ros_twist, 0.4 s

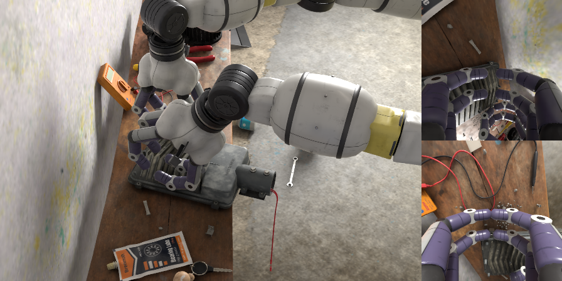R 1073 -303 16, 1 0 -100, -79 62 0, 0, tips 29 -12 209, 29 10 209, -29 15 210, -29 -16 211. L 1159 -135 63, 46 -37 -81, 63 -50 59, 18, tips 29 22 211, 29 -22 211, -29 -22 211, -29 22 211. Camera 1301 827 1035, -21 -70 -68, -95 30 -2

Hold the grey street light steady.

right_twist: {linear: {x: 0.003, y: 0.002, z: 0.002}, angular: {x: 0.00, y: 0.00, z: 0.00}}
right_gripper: {position: 0.000}
right_thumb: {thumb_x: 0.000, thumb_y: -0.011, thumb_z: 0.008}
right_index: {index_x: 0.000, index_y: 0.020, index_z: 0.010}
right_middle: {middle_x: 0.000, middle_y: 0.017, middle_z: 0.010}
right_ring: {ring_x: 0.000, ring_y: -0.018, ring_z: 0.011}
left_twist: {linear: {x: 0.000, y: -0.001, z: 0.000}, angular: {x: 0.00, y: 0.00, z: 0.00}}
left_gripper: {position: 0.018}
left_thumb: {thumb_x: 0.000, thumb_y: 0.000, thumb_z: 0.000}
left_index: {index_x: 0.000, index_y: 0.000, index_z: 0.000}
left_middle: {middle_x: 0.000, middle_y: 0.000, middle_z: 0.000}
left_ring: {ring_x: 0.000, ring_y: 0.000, ring_z: 0.000}
